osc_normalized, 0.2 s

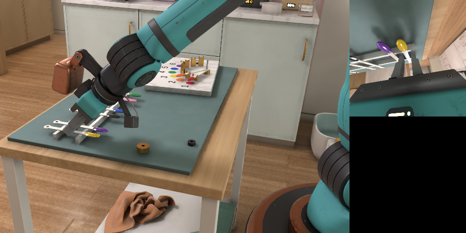R 691 236 757, 66 2 -75, -4 100 0, 19. Camera 254 881 1138, 27 -87 -42, -95 -31 4

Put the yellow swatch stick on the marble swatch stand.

[0.001, 0.000, 0.003, 0.000, 0.000, 0.000, 0.75]
